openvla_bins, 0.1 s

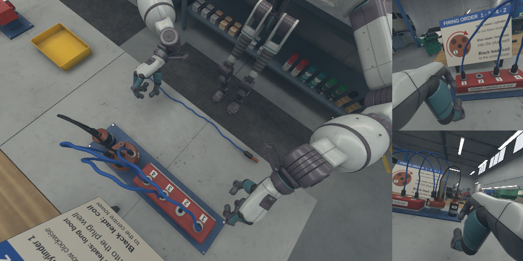R -209 -137 729, -21 86 47, -64 24 -73, 13, tips 24 34 134, 26 82 135, 9 54 93. L 106 223 561, -44 24 86, 39 -81 43, 15, tips 24 -33 133, 26 -83 135, 9 -54 92. Base. Camera 719, 8 -33 -94

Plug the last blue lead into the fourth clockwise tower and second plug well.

125 120 131 132 117 135 28 128 128 128 128 128 128 128 128 128 134 123 132 123 137 127 34 128 128 128 128 128 128 128 128 128 128 128 128
